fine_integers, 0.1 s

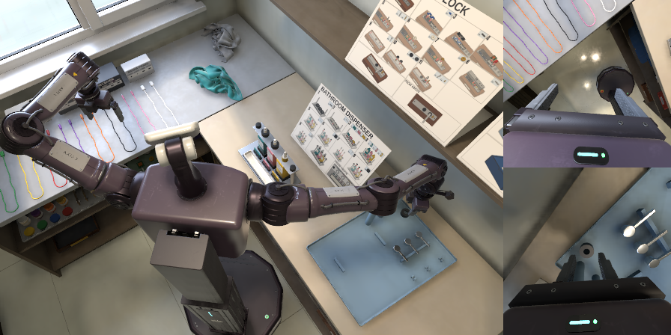R 309 -731 853, 0 1 -100, -100 3 0, 42. L 399 441 1180, 0 0 -100, 0 -100 0, 110. Base. Camera -359 -270 2190, 50 12 -86, 13 -99 -6
30899,-73116,85339,-21833,22517,140,4202,39901,44142,118022,31411,11,-35,11000,0,0,0

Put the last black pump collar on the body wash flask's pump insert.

31040,-73039,83882,-21880,22469,48,4202,39836,44158,118023,31408,13,-34,11000,8,10,0
